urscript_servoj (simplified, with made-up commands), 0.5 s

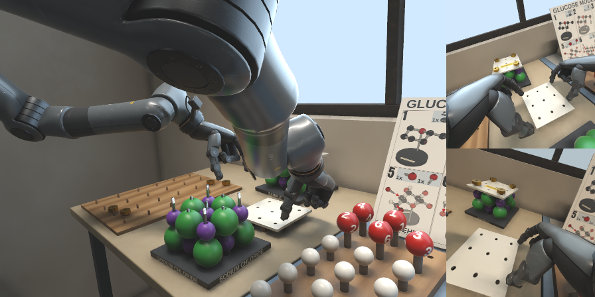R joints 55 47 -83 77 45 -24 76, 681 -132 48, -3 37 -93, 100 -1 -4, 45, tips 17 3 124, 27 87 125, 6 44 74, -13 40 66. L joints 33 31 -50 97 21 -59 74, 618 19 122, 0 -38 -93, -100 -7 3, 42, tips 17 -6 124, 27 -86 125, 6 -44 75, -13 -40 66. Torso joints 735. Base. Camera 174 -570 329, 57 80 -20, 80 -59 -8
right: servoj([0.9531, 0.8123, -1.4498, 1.3403, 0.7919, -0.4195, 1.3273])
right: rq_move(135)
right: set_thumb([0.017, 0.003, 0.124])
right: set_index([0.027, 0.087, 0.125])
right: set_middle([0.006, 0.044, 0.074])
right: set_ring([-0.013, 0.040, 0.066])
left: servoj([0.5839, 0.5479, -0.8794, 1.6921, 0.3729, -1.0299, 1.2834])
left: rq_move(144)
left: set_thumb([0.017, -0.006, 0.124])
left: set_index([0.027, -0.086, 0.125])
left: set_middle([0.006, -0.044, 0.075])
left: set_ring([-0.013, -0.040, 0.066])
set_torso([0.735])
set_base([0.000, 0.000, 0.0000])

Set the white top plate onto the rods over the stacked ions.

right: servoj([0.9536, 0.8119, -1.4502, 1.3394, 0.7933, -0.4194, 1.3264])
right: set_middle([0.006, 0.044, 0.073])
left: servoj([0.5712, 0.4515, -0.8684, 1.4034, 0.3096, -0.8432, 1.3824])
left: set_ring([-0.013, -0.041, 0.066])
set_base([0.000, 0.000, 0.0004])
